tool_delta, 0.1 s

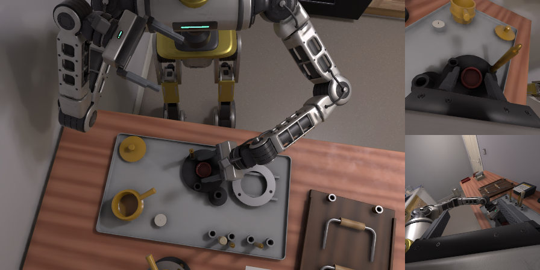R -80 588 338, 89 29 -35, -40 11 -91, 110. L 0 942 170, -76 64 -12, -16 0 99, 58. Base. Camera 979, -1 96 28, 100 1 0

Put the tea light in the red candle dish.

L502500496
